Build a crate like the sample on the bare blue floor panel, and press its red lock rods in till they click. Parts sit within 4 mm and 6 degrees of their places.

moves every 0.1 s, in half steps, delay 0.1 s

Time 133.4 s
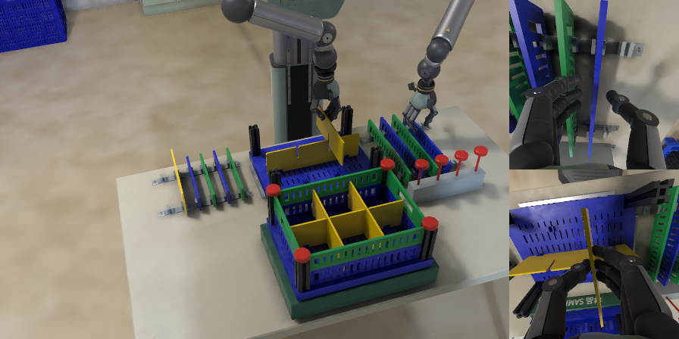C540 R544782643503600503597496523000t500489645i523505646m500506645r477507646e476676639 L636811660499600500596501527032t500526645i523475646m500476647r477475646e671693707

R496540501498500502500 L516522442t500494500i500504500m500506500r500504500e476508448
R498538502 L507524467t500494500i500504500m500506500r500504500
R499534504 L503514486t500494500i500504500m500506500r500504500
R496538501t500529482i500484492m500486494r500487494 Lt500494500i500504500m500506500r500504500
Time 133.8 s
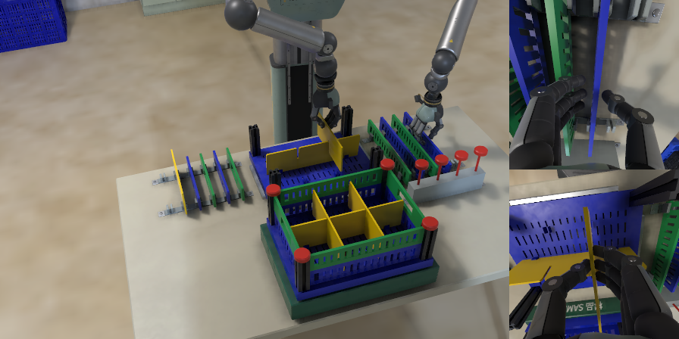C540 R544788643503600502597497523000t500489645i523505646m500505645r477506644e478679639 L638815651499600500596501527021t500520645i523479646m500482647r477479646e668694700

R495534495e506520499 Lt500494500i500504501m500506500r500504501
R496524491e504510499 Lt500494499i500504500m500506499r500504500
Re502508498 Lt500494500i500505500m500506500r500505500
Lt500495500i500506500m500506500r500506500
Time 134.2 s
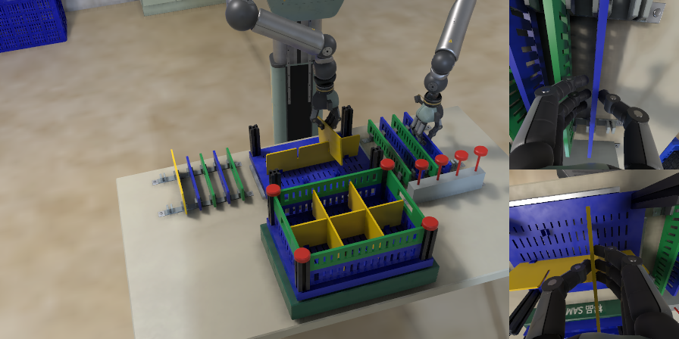C540 R544791644503600501597497523000t500490644i523506647m500506645r477506644e478681639 L638816651499600499596501527008t500514645i523483647m500489647r477483647e667695700

Lt500501500i500505500m500501500r500505500
Lt500501500i500505500m500500499r500505500
Li500506500r500506500
hold
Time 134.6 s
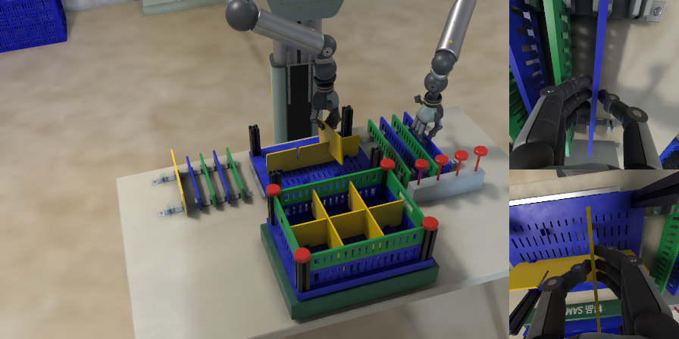C540 R544791643503600501597497523000t500491643i523507647m500507645r477507644e478681639 L638816651499600499596501527007t500514645i523489647m500490647r477489647e667694700

Li500503500r500503500
Lt500487495i500505497m500506498r500505497
Lt500476487i500510494m500512495r500510494
L500500498t500469481i500515492m500516493r500515492
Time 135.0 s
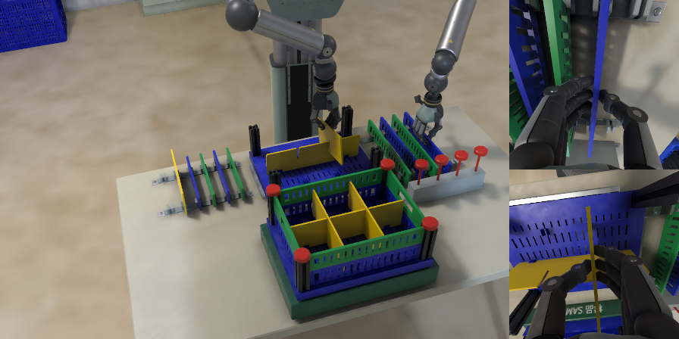C540 R544791643503600501597497523000t500491643i523507647m500507645r477507645e478681639 L638816651499600499596501527003t500512645i523491646m500491646r477492646e667694700

Lt500471482
Lt500472483i500516493r500516493
hold
hold
R495512493
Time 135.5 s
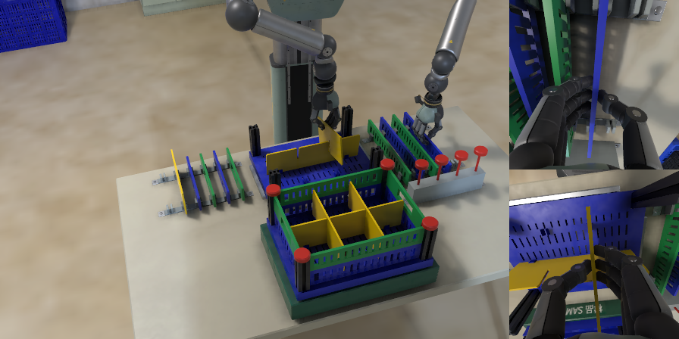C540 R544791643503600501597497523000t500491643i523507647m500507645r477507645e478681639 L638816651499600499596501527002t500511644i523492646m500492646r477492646e667695699

R497508493500500498500
R497504495
R497502495501500496500
R497504495
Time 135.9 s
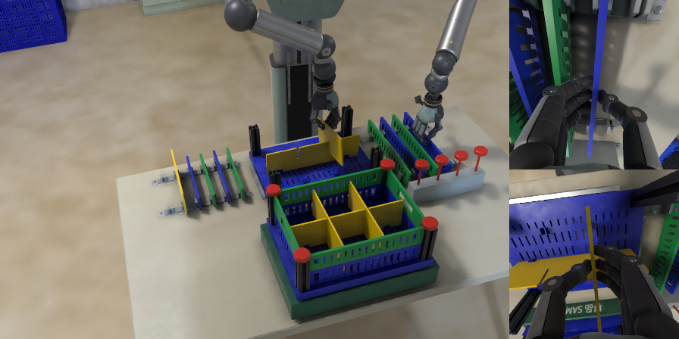C540 R544791643505600501597495523000t500491643i523507647m500507646r477507645e477681639 L638816651499600499596501527002t500511644i523492646m500492646r477492646e667694700

R497506493503502496500
R498506491503502495500
R498508489501500494500
R498510487501500496500
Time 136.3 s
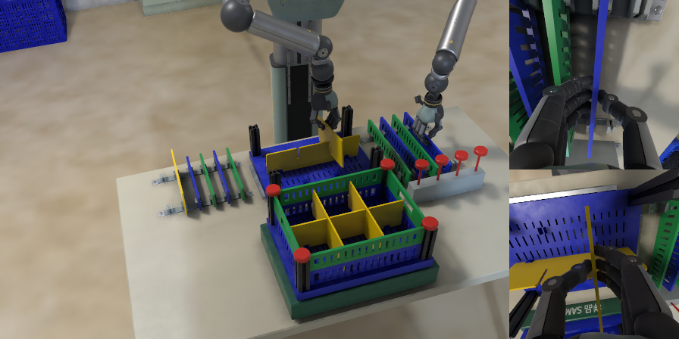C540 R544791642508600503597492523000t500491643i523506647m500507646r477507645e474681639 L638816651499600499596501527002t500511644i523492646m500492646r477492646e667694700

R498512487501500496500
R497500504500500500500
hold
R499502504
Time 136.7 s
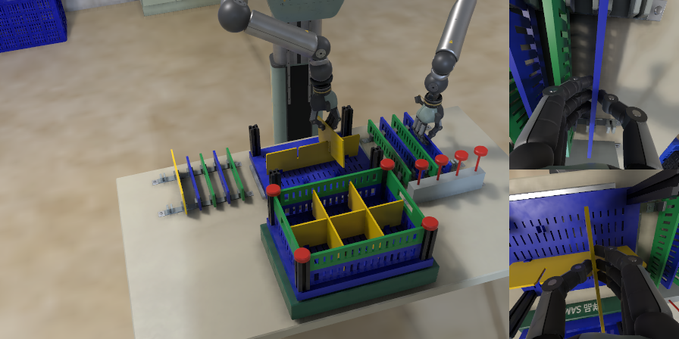C540 R544790642509600503597491523000t500491643i523506647m500507646r477508646e473681639 L638816651499600500596501527002t500511644i523492646m500492646r477492646e667694700

hold
hold
hold
R498508502
R498514502
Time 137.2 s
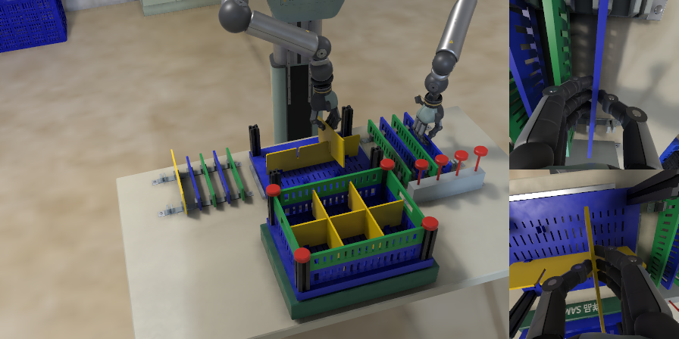C540 R544790641509600503597491523000t500491643i523506647m500507646r477508646e473681639 L638816651499600499596501527002t500511644i523492646m500492646r477492646e667694700

R498518502
R498520500
R497520495
hold
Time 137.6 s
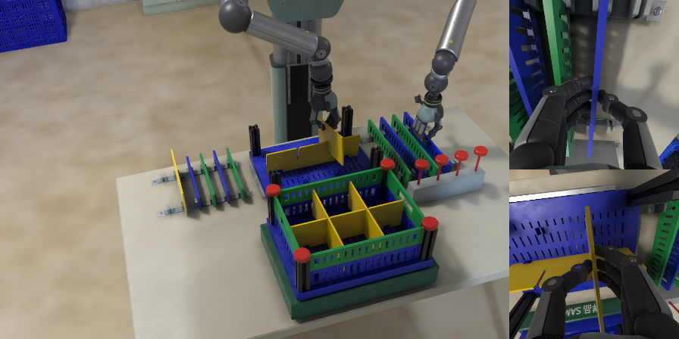C540 R544791643509600503597491523000t500491643i523507647m500507646r477507645e473682639 L638816651499600499596501527002t500511644i523492646m500492646r477492646e667694700

Lt500473484i500516492m500516492r500516492
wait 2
R497512495500500500500
R496508499500500498500
R494506501502498498500
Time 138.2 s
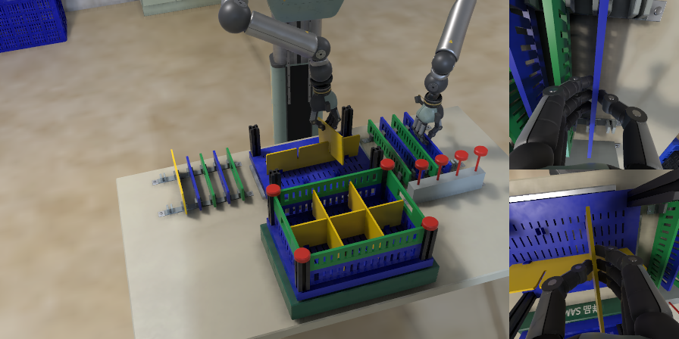C540 R544791643509600502597490523000t500491643i523507647m500507646r477508645e472682639 L638816651499600499596501527002t500511644i523492646m500492646r477492646e667695700

R492506498503498496500
R492508498503498496500
R494512499
R494516499
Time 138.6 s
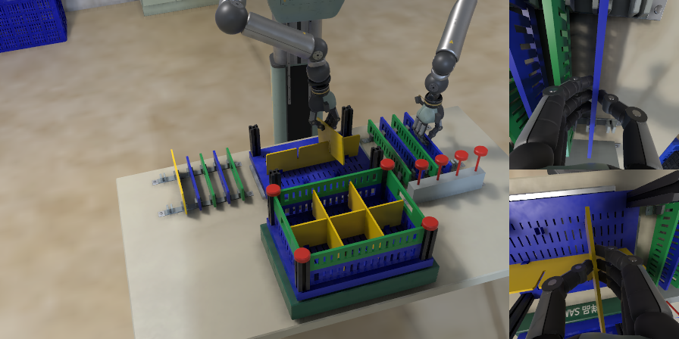C540 R543791643512599504596488525000t500492643i523507647m500507646r477508645e470683639 L638816651499600499596501527002t500511644i523492646m500492646r477492646e667694700

R495520497
R498498498500500500500
R497496495t500525485
hold
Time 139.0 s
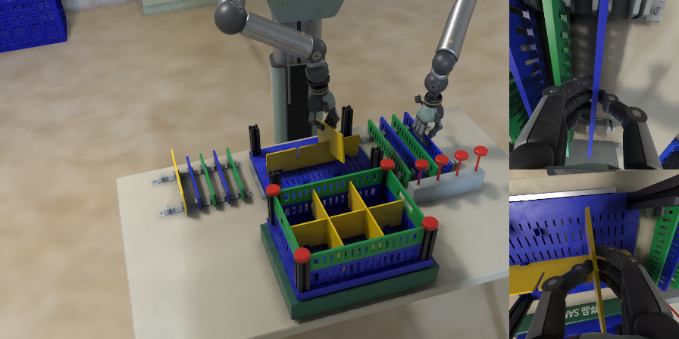C540 R543791642512599503596487525000t500492642i523507647m500508646r477509646e470683639 L638816651499600500596501527002t500511644i523492646m500492646r477492646e667694700

hold
hold
hold
R496508499502502500500 L498498502
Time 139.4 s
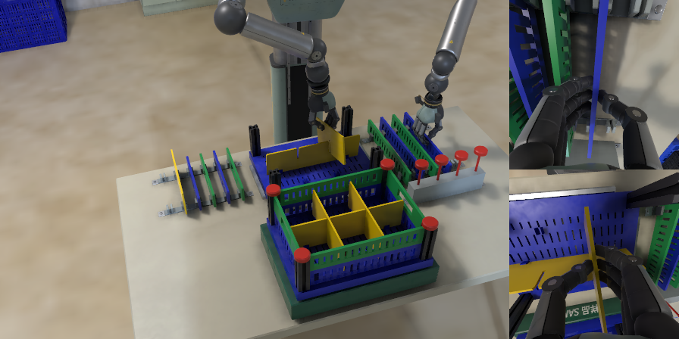C540 R543791643512599504596487525000t500492642i523507647m500508646r477509646e469683639 L638816651499600499596501527002t500511644i523492646m500492646r477492646e667694700

R496516499
hold
hold
hold
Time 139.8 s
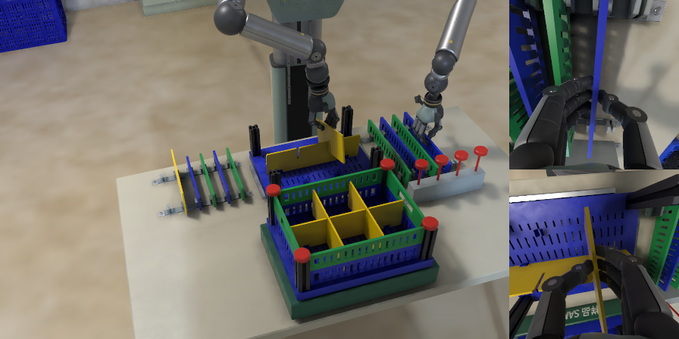C540 R543792643512599504596487525000t500492642i523507647m500508646r477509646e469684639 L638816651499600499596501527002t500511644i523492646m500492646r477492646e667694700

hold
R495508495500502498500
R495504497499504496500
R494504499499504496500
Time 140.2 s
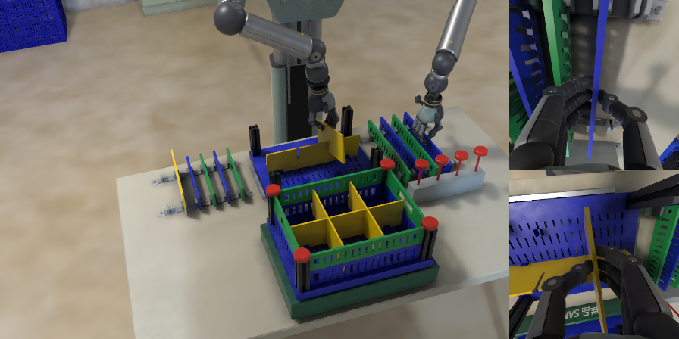C540 R543792643514599504596486524000t500492642i523507647m500508646r477509646e468684639 L638816651499600499596501527002t500511644i523492646m500492646r477492646e667694700

R495506497498504498500
R495506497498504498500
R495508497497502495500
R495508495497502495500
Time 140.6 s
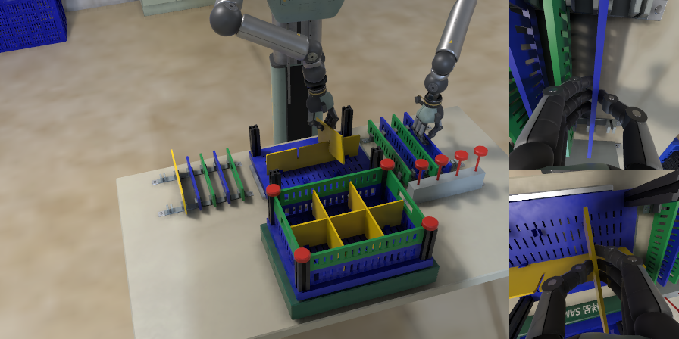C540 R543792643517599502596483522000t500492642i523507647m500508646r477509646e465684639 L638816651499600499596501527002t500511644i523492646m500492646r477492646e667694700

R493510493498504498500
R495514493498504498500
R498498500500500500500
hold
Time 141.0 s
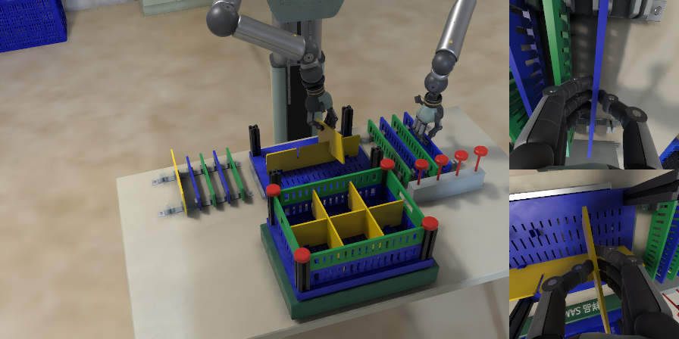C540 R543792643519598501596481522000t500492642i523507647m500508647r477510646e463685639 L638816651499600499596501527002t500511644i523492646m500492646r477492646e667695700

hold
hold
hold
hold
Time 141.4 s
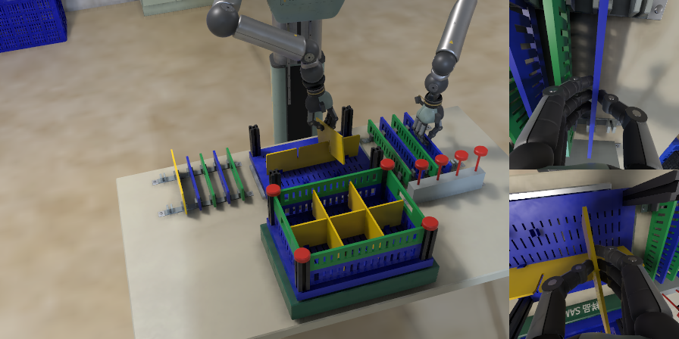C540 R543792643519598502596481522000t500492642i523507647m500508647r477510647e464685639 L638816651499600499596501527002t500511644i523492646m500492646r477492646e667694700

R498508500
R498514500
hold
hold
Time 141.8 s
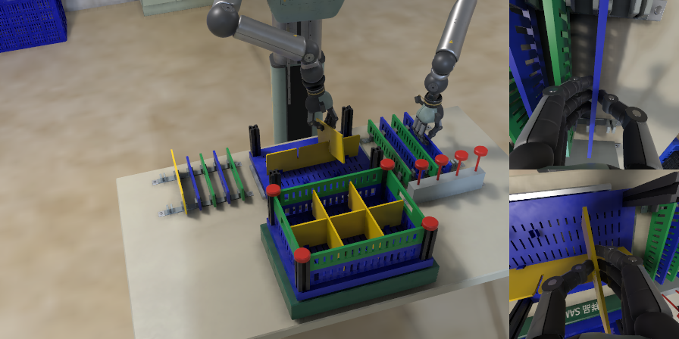C540 R543792643519598502596481522000t500492642i523507647m500508647r477509646e464685639 L638816651499600499596501527002t500511644i523492646m500492646r477492646e667694700

R497510495 Lt500474485m500517492
hold
hold
R496506497498502502500
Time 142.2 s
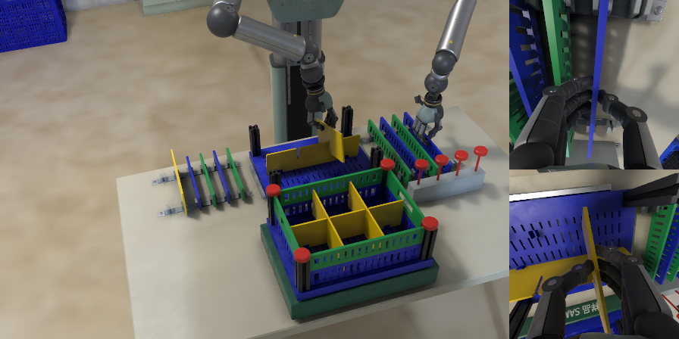C540 R543792643519598502596481522000t500492642i523507647m500508647r477509646e464685639 L638816651499600499596501527002t500511644i523492646m500492646r477492646e667694700

R496502497497502504500
R498502498499502506500
R498504498499502506500
R496506497497502505500
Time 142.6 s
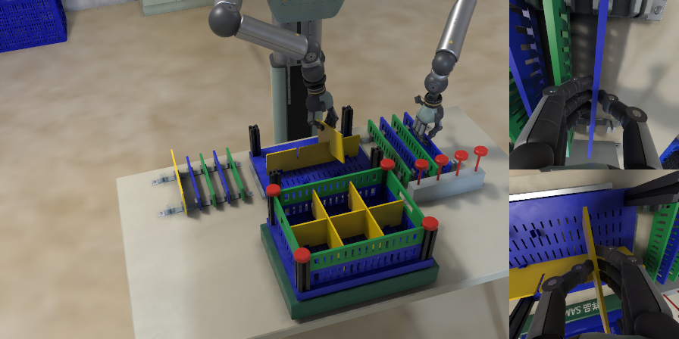C540 R543792643517599500596484522000t500492642i523507647m500508647r477509646e465685639 L638816651499600500596501527002t500511644i523492646m500492646r477492646e667694700

R497506495497502505500
R495506495499502506500
R495506493499504506500
R495508493497504505500
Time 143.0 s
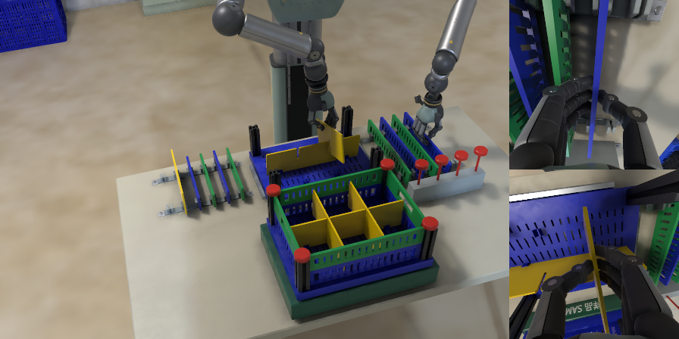C540 R543792643513599499597487521000t500492642i523507647m500508647r477510646e468684639 L638816651499600499596501527002t500511644i523492646m500492646r477492646e667694700

R497508493497502505500
R498500502500500500500
R496500501500502500500
hold
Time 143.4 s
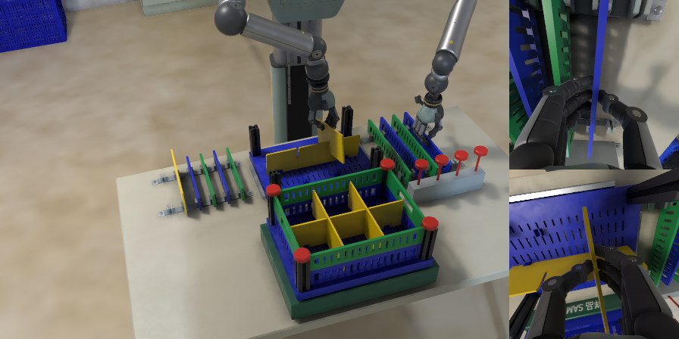C540 R543792643512599498597488520000t500492642i523506647m500508647r477510646e469684639 L638816651499600500596501527002t500511644i523492646m500492646r477492646e667694700

hold
hold
hold
R496510501499500504500
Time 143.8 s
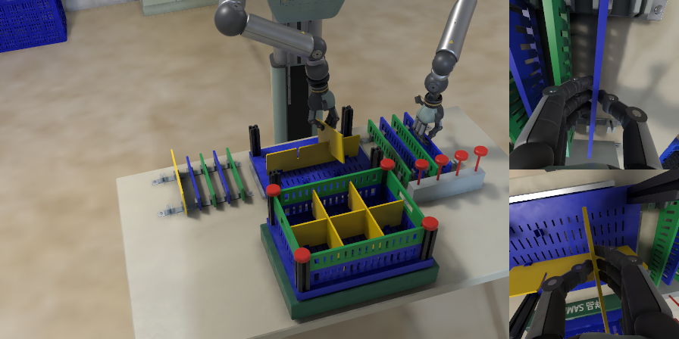C540 R543792643512599498597489520000t500492642i523506647m500508647r477510646e470684639 L638816651499600499596501527002t500511644i523492646m500492646r477492646e667694700

R496514501
R494512499
R495512497
hold
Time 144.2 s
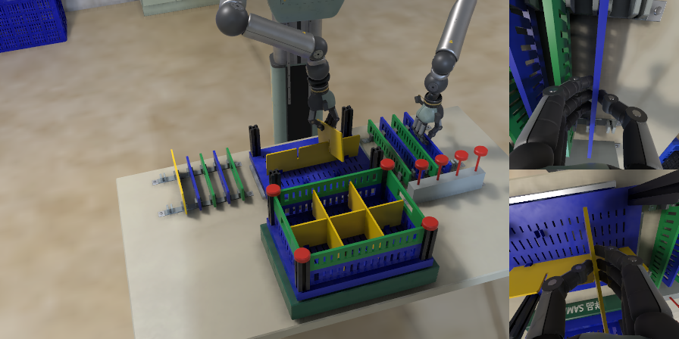C540 R543793644511599497597490520000t500492642i523507647m500508647r477509646e471684639 L638816651499600499596501527002t500511644i523492646m500492646r477492646e667694700

hold
R495510497
R495508497500500500500
R495506497
R493506495500500498500
R493508493501500496500
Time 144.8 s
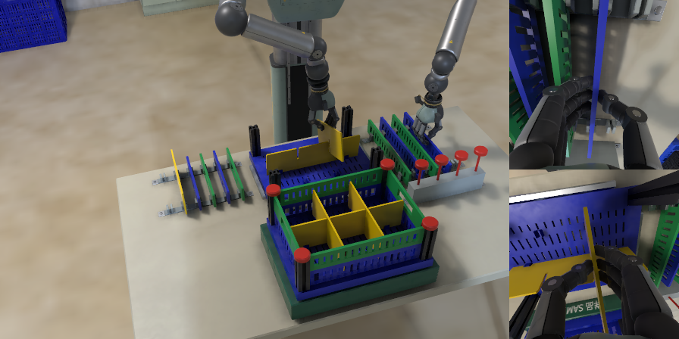C540 R543792644512599497597489521000t500492642i523507647m500508647r477509646e470684639 L638816651499600499596501527002t500511644i523492646m500492646r477492646e667694700

R491508492503500496500
R494510491503500496500
R494512489501502496500
R498498500500500500500
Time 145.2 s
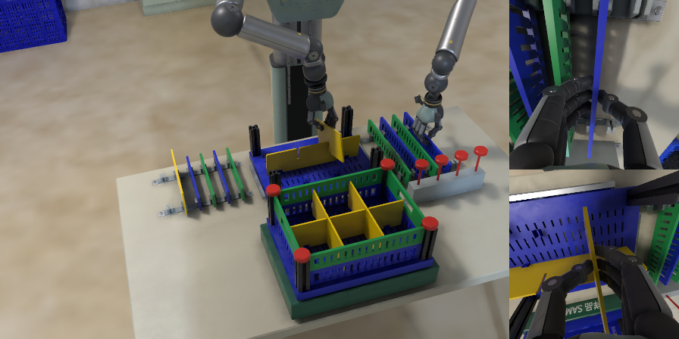C540 R543792643516599499597485521000t500492642i523507647m500508647r477509646e466685639 L638816651499600499596501527002t500511644i523492646m500492646r477492646e667694700

hold
hold
hold
hold
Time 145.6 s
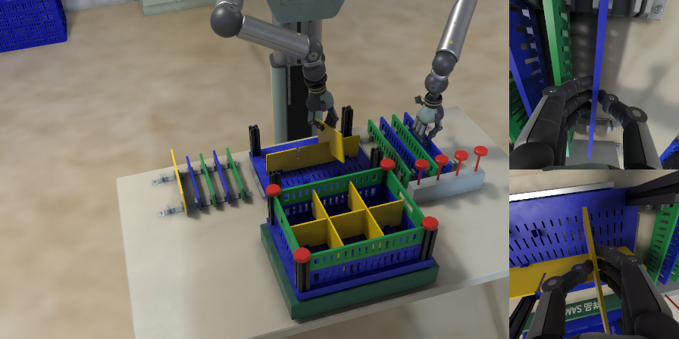C540 R543792643515599499597485522000t500492642i523507647m500508647r477510646e466685639 L638816651499600500596501527002t500511644i523492646m500492646r477492646e667694700

hold
R498506500
R498510500
R496510499
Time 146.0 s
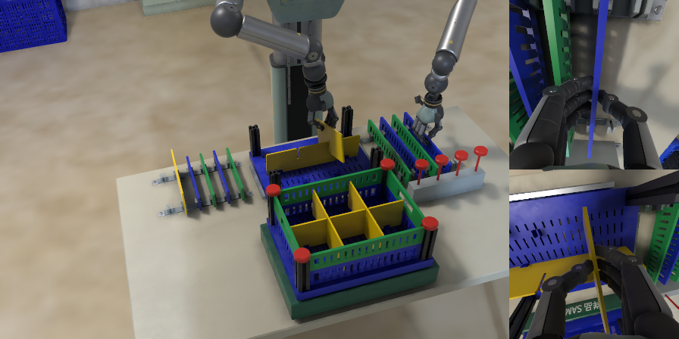C540 R543792643515599499597485522000t500492642i523507647m500508647r477509646e466685639 L638816651499600499596501527002t500511644i523492646m500492646r477492646e667694700

hold
hold
hold
R497506495 Lt500474486m500518491
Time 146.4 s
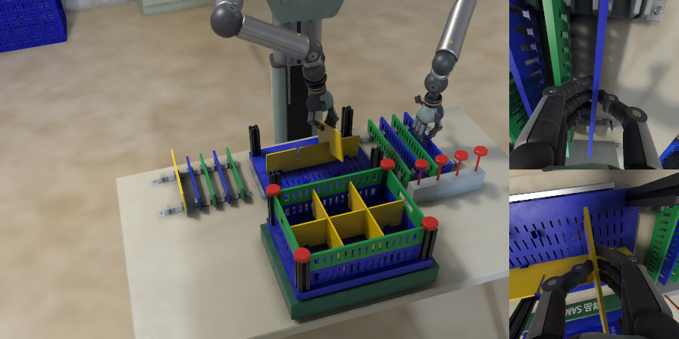C540 R543793644516599499596485522000t500492642i523507647m500508647r477509646e466685639 L638816651499600499596501527002t500511644i523492646m500492646r477492646e667694700

R497506493500502502500
R498508489
R498510487500502502500
R498500500500500500500
R498500502
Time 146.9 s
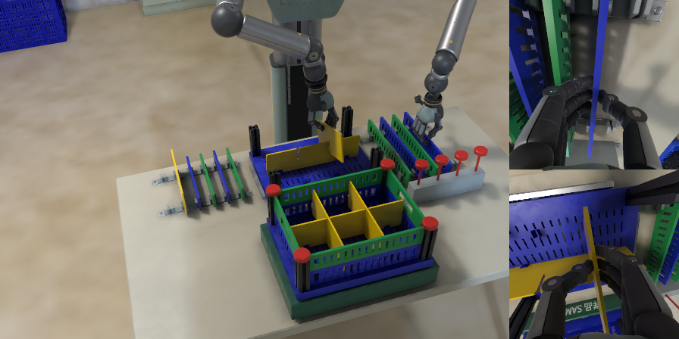C540 R543792643515599498597486521000t500492642i523507647m500508647r477509646e467685639 L638816651499600499596501527002t500512644i523492646m500492646r477492646e667694700

hold
hold
hold
hold
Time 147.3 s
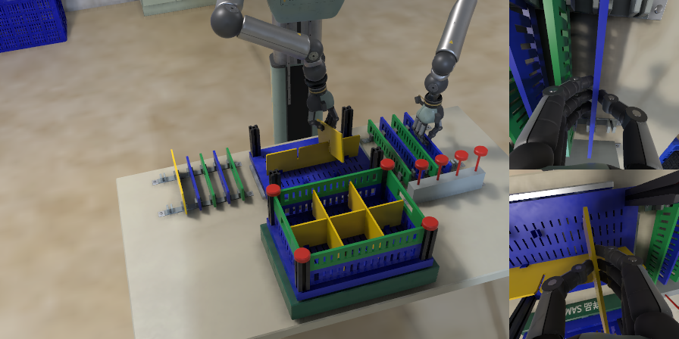C540 R543792643515599499597485521000t500492642i523507647m500508647r477509646e467685639 L638816651499600499596501527002t500512644i523492646m500492646r477492646e667694700

R498500500
R498496498506500501500
R499490496514500503500
R499486496518500503500
